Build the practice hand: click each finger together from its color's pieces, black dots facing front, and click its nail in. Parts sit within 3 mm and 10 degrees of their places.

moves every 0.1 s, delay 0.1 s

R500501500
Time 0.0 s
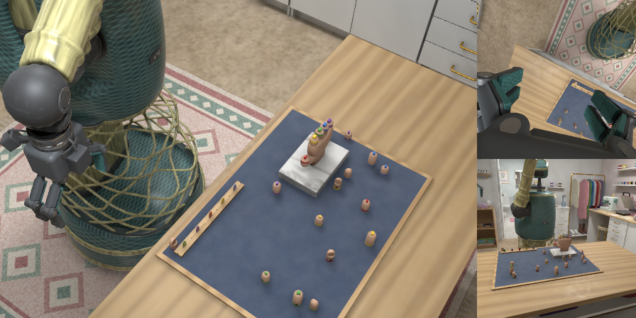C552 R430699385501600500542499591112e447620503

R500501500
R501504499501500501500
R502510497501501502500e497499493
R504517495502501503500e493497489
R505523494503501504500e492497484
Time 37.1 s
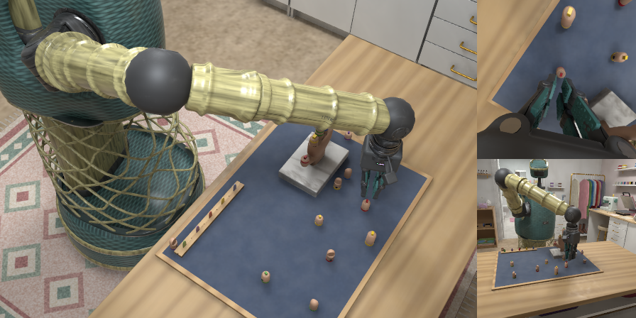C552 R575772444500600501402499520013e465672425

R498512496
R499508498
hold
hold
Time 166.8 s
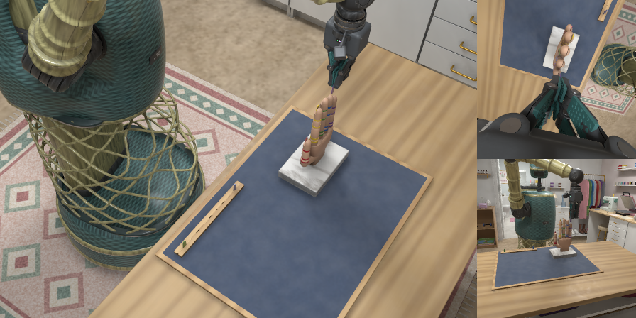C552 R554723484500600501418500557001e442630456

hold
hold
R500505500
R500508499
R500510499
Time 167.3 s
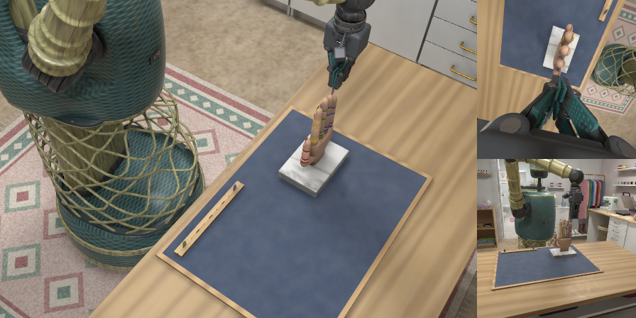C552 R554724484500600501418500557001e442631455

R501509499
R501509499
R501508500
R500508500
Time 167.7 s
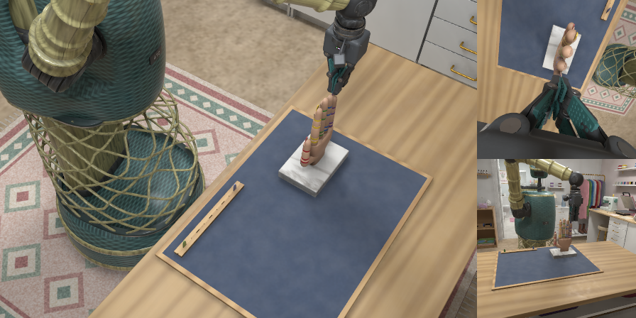C552 R554728483500600501418500557001e444631455

R499510500
R500512500
R500512500
hold
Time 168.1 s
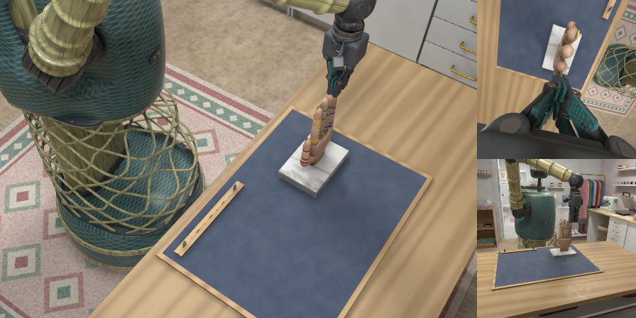C552 R554730484501600501418500557001e444632455

hold
R500510499
hold
R500509500
R500505500
R500500500
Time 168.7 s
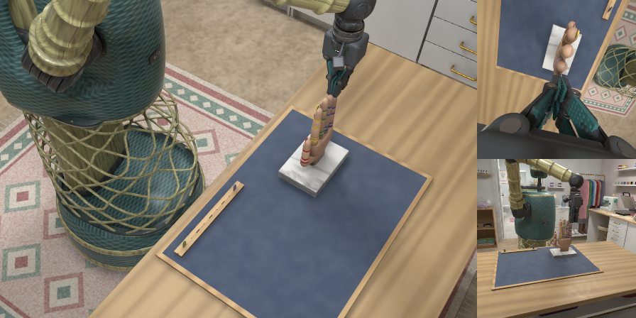C552 R554730484500600500418500557001e444632456

R500499500
R499499500
hold
hold
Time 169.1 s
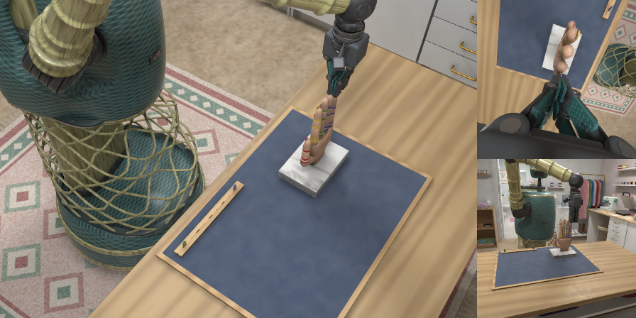C552 R554730483500600501418500557001e444632455

R500501500500500500500
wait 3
R500501501500500500510
R500501501500500500507
hold
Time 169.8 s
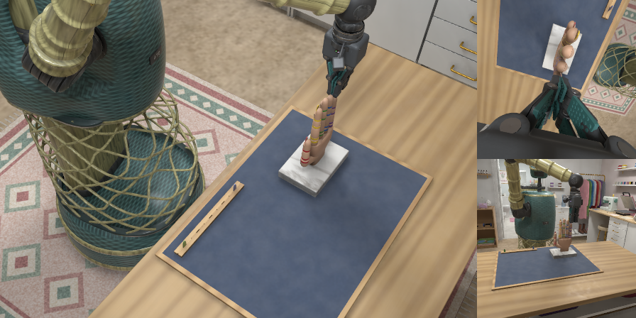C552 R554730483501600502418500557001e444632455

hold
R499500500
R500493500
R500483500
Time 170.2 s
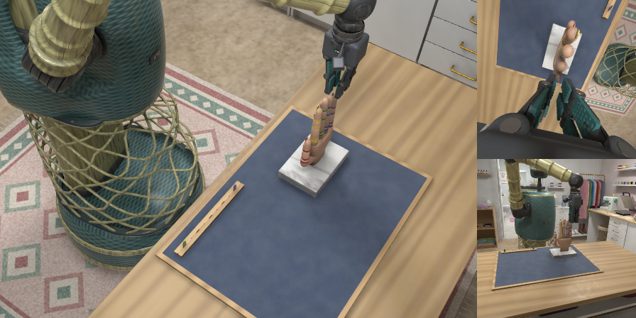C552 R554730484501600501418500557013e444632455

R494476497
R486474493
R470485484
R456500475
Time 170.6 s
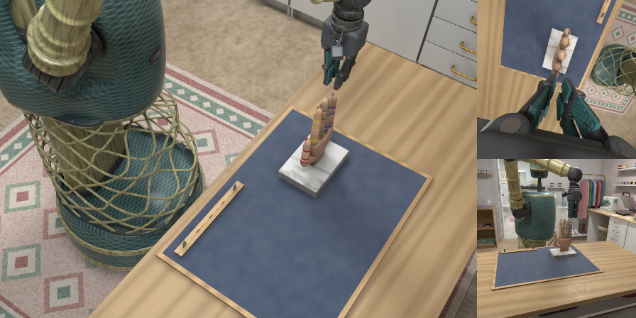C552 R551720482501600501418500557013e438629455

R448514469e453498473
R448521467e454502471
R449526466e455505472
R450528465e457507473
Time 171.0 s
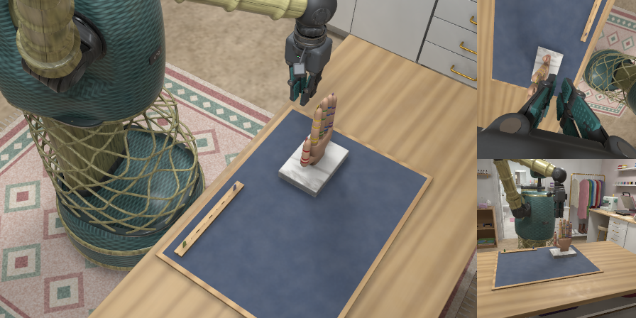C552 R530724469501600502418500557013e419628444

R451530464e459510473
R454531463e461512475
R456533463e461515475
R457532463e462517476
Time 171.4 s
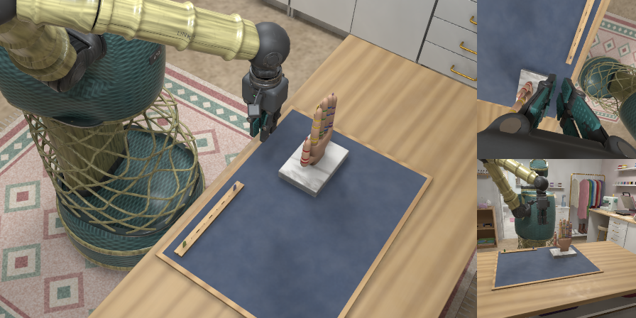C552 R509737453501600502418500557013e400632431

R457533461e463518477
R458534460e463520478
R460535460e465521480
R462535460e467522482
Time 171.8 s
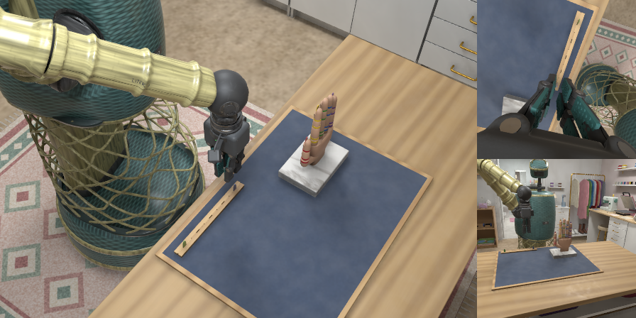C552 R491751437501600502418500557013e383641420

R471529467e474519485
R481521477e479524482
R486516482e476541470
R487516483e472555463
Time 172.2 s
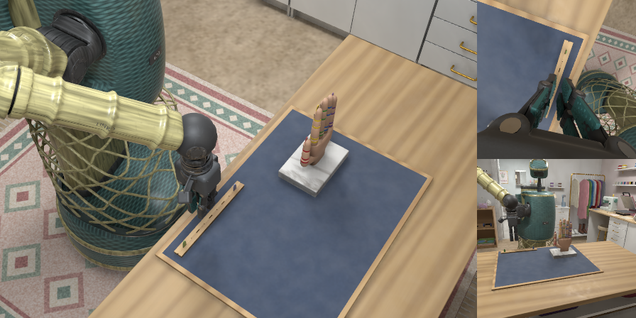C552 R478763423501600502418500557013e370651412

R488518483e476553469
R490518486e482543478
R495515493e491525488
R499511499e500509495
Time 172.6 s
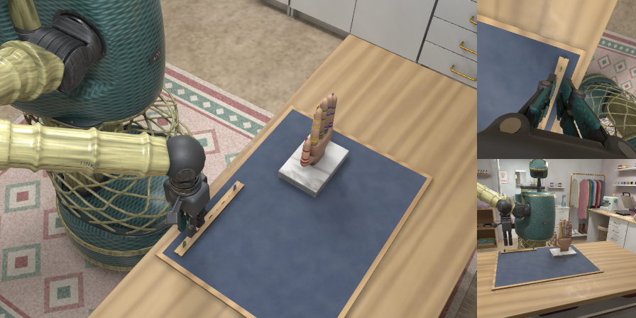C552 R472771415501600502418500557013e359674398

R501507501
R500504501
hold
hold
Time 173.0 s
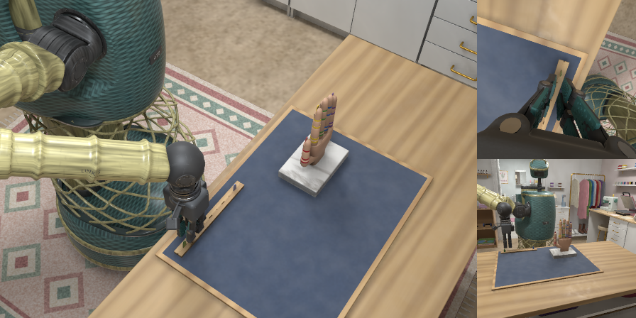C552 R472774415500600501418500557013e360676397

R501500501
hold
hold
R499507499
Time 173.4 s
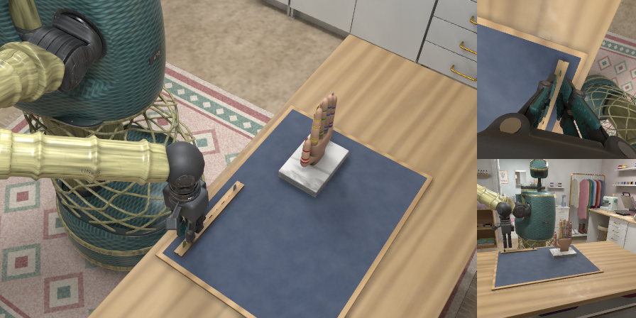C552 R472774415501600501418500557013e360676397

R498512498
R498512499
R499508500
hold
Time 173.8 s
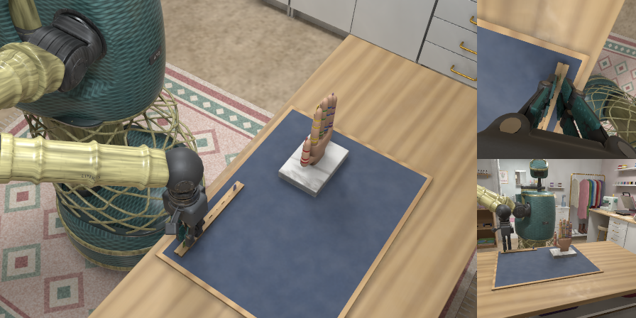C552 R471778414500600502418500557013e360677396

hold
R500501501500500500487
hold
hold
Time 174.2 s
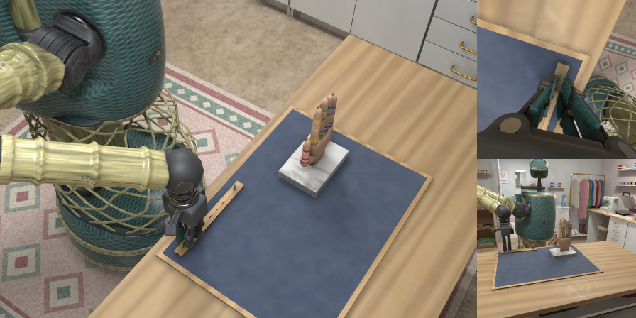C552 R471778414501600501418500557013e360677396

R501500500
hold
hold
R500491501e496500501
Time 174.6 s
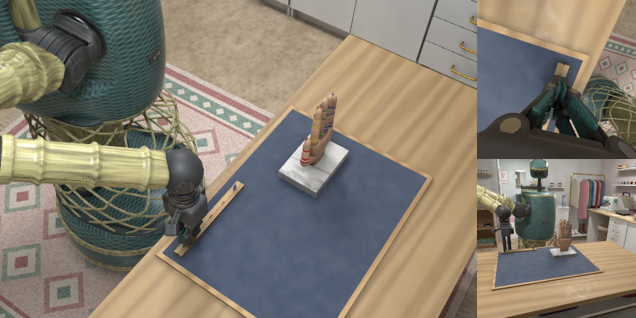C552 R471778414500600502418499557001e360677396

R502480502e495495504
R511465509e505482509
R522454518e517470513
R532452526e530462516
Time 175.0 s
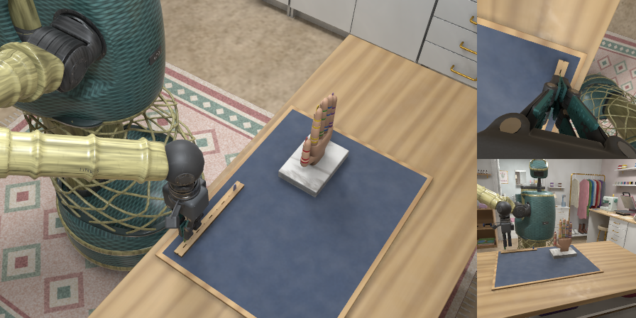C552 R473770416501600501418500557001e360674398

R539456531e538461518
R543460533e542463520
R544463534e543467521
R545465536e544469523
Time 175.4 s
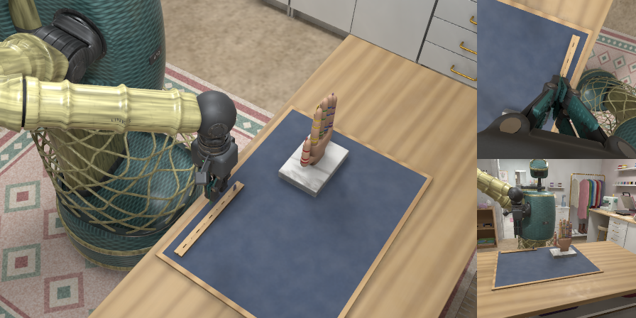C552 R489749428500600501418500557001e376657406

R546466537e545472524
R547468537e545475525
R548469537e546477527
R549470537e546481528
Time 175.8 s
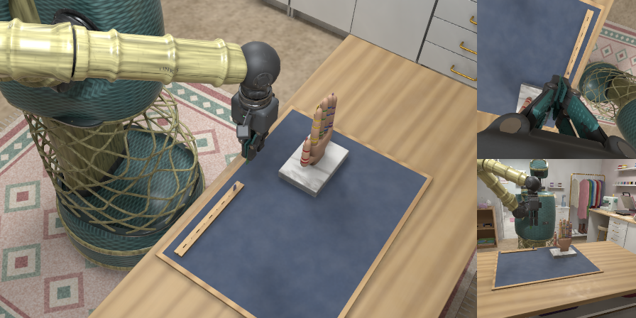C552 R509734444500600501418499557001e396644417

R549471538e545484528
R548473537e545486529
R547475536e544489529
R542480533e539493527
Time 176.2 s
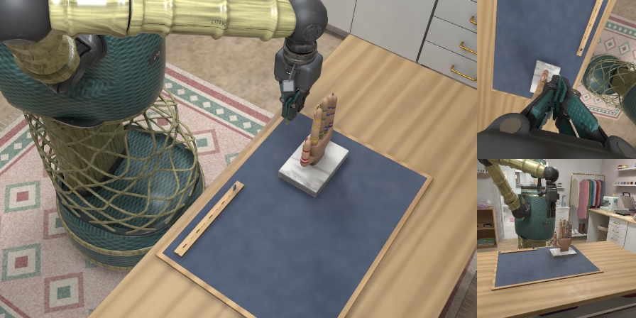C552 R530721461500600501418499557001e416636430

R536485527e532496523
R525493519e524498516
R517499513e516500510
R509505506e509501504
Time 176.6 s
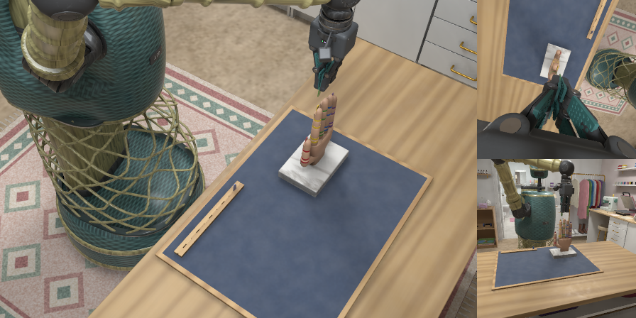C552 R545713473500600501418499557001e431634441

R503509501e504501500
R499508500e501501498
R499505500
hold
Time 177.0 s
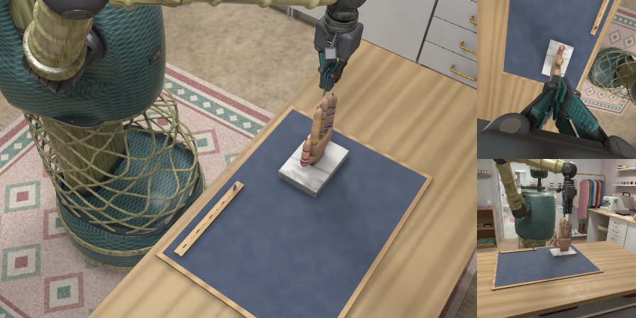C552 R547716474500600502418499557001e434635441

hold
hold
R500504500
R500507499
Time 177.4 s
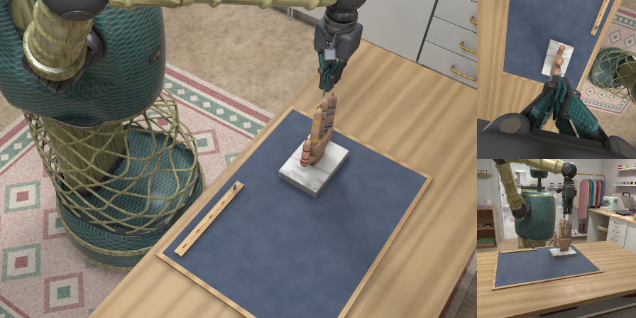C552 R547716474501600502418500557001e434635441

R500509499
R500510499
R501509500
R501509500
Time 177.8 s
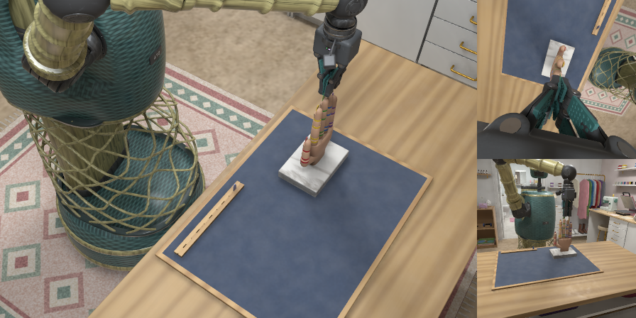C552 R547720474501600502418500557001e434635441

R500509501
R500510500
R500511500
R500511500
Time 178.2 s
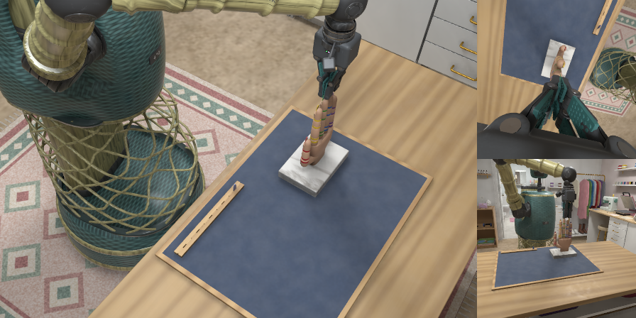C552 R547722474501600501418500557001e435636441

R500509500
hold
hold
R500504499
R500500500
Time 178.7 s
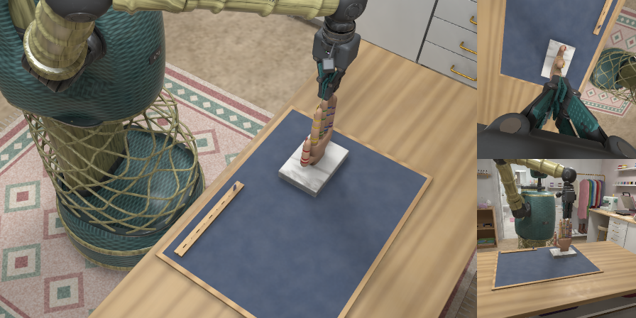C552 R547723474501600501418500557001e435636441

R500499500
R500499500
hold
hold
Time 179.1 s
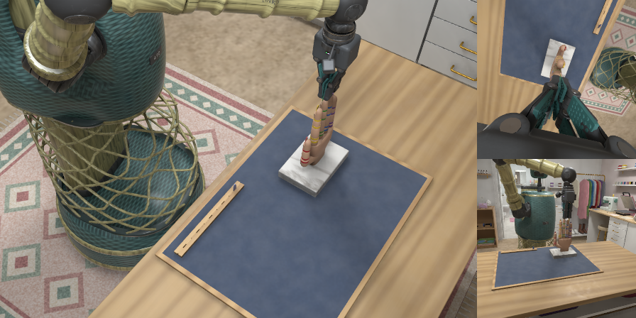C552 R547723474501600502418499557001e435636440

R500501500
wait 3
R500501501500500500510
R500501501500500500507
hold
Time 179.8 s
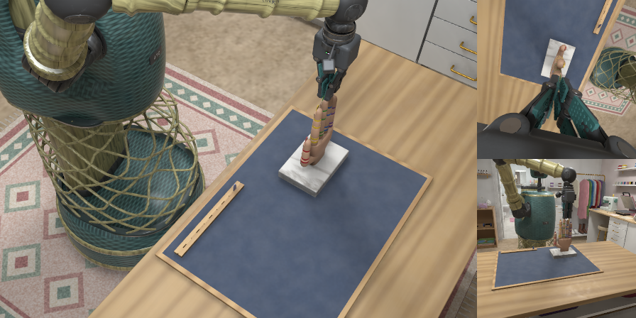C552 R547723474501600502418499557013e435636441

hold
R499497500
R498489500499500500500
R493486500
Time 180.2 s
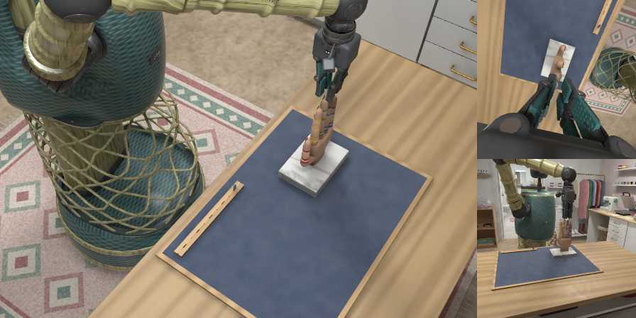C552 R547721474500600502418499557013e435636441

R483490501
R471502499
R461520495
R456535492e469504479
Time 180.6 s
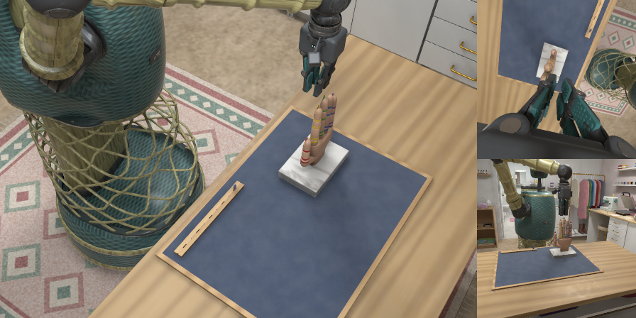C552 R538719473501600501418500557013e428633440

R457544489e472508477
R459547486e475510478
R461549484
R463549482
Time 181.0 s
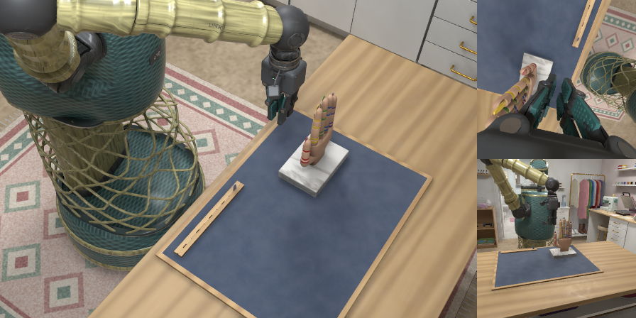C552 R522736469501600501418500557013e415636431

R466549481
R470547480e487514480
R474544481
R480538483
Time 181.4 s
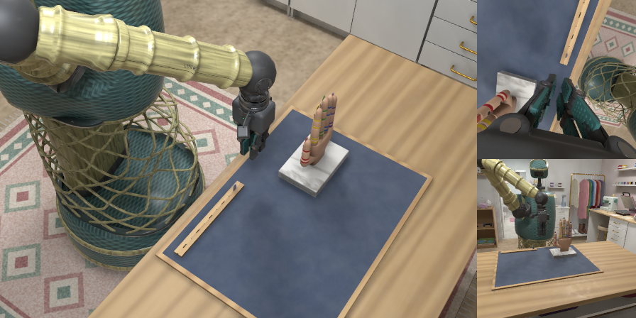C552 R505760459501600501418500557013e408641422

R487530487500500500500
R493522493
R496516497
R499511499
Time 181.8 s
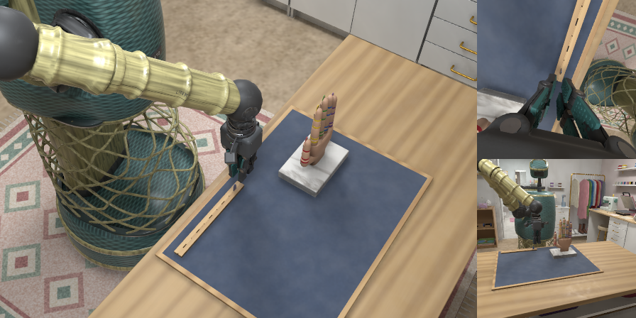C552 R500772454501600501418500557013e407645418

R500506500
R500503501
hold
hold
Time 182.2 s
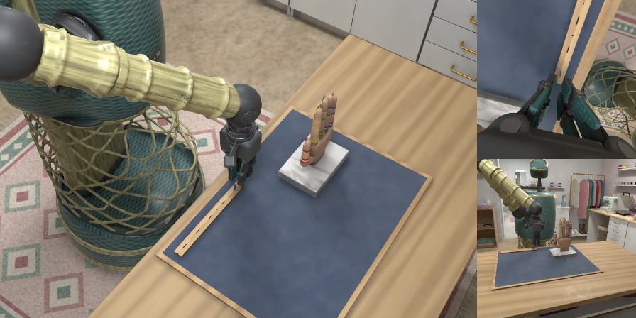C552 R500774454501600501418500557013e409646417

hold
R499507499e500504496
R497512497
R497512497
R499508500
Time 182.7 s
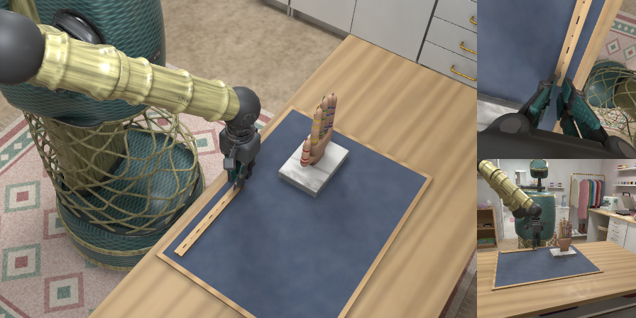C552 R499776454501600501418500557013e410647416

hold
hold
R500501500500500500487
hold
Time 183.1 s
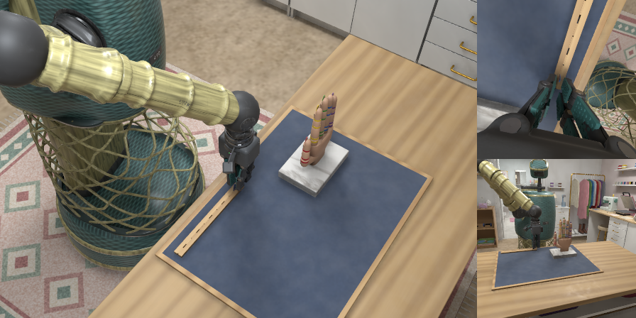C552 R499778454501600501418500557013e411647416

hold
hold
hold
hold
R500491501
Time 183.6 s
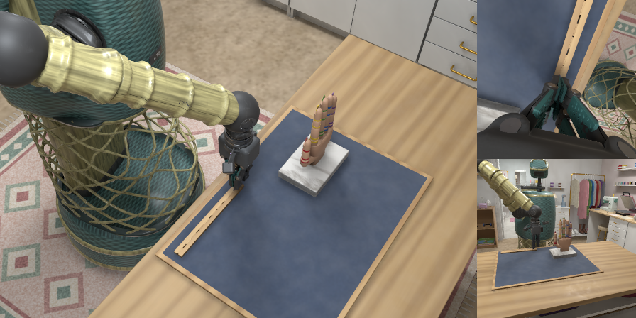C552 R499778453501600501418500557001e411647416

R501479502
R507464508e487491506
R514452515e491487511
R523447522e500484517
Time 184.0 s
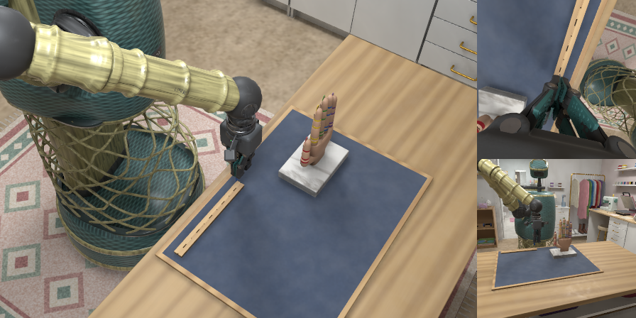C552 R501766456501600501418500557001e406645418

R530447526e510483521
R535451527e519484523
R540454527e524486523
R543456525e529489524
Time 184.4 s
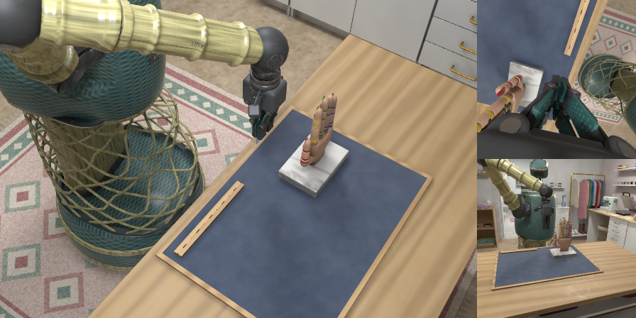C552 R514743466501600501418500557001e410638426

R547457523e532490524
R549460520e534493524
R549464517e535496523
R545470513e533499520
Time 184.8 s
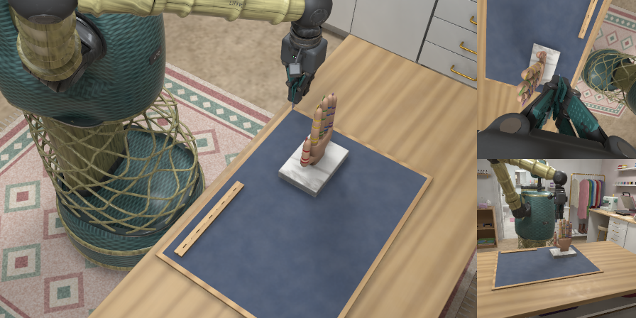C552 R534725476500600501418499557001e423633437

R539477509e529501516
R530489504
R520498502
R510505501
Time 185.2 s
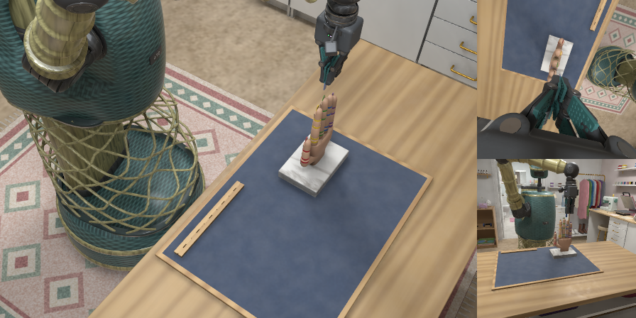C552 R549716479500600501418499557001e435633444

R503508500
R500508500
R500506500
hold
